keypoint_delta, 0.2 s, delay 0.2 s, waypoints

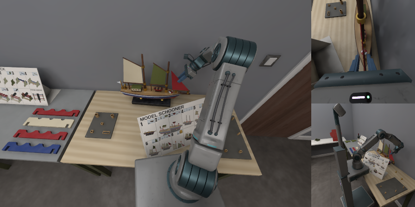R 163 546 655, -57 82 4, 7 0 100, 22. Base. Head -7 51. Camera 801, 0 78 63, 100 0 0

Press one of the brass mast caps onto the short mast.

R509486500502500500502500500 B500500500 E500499
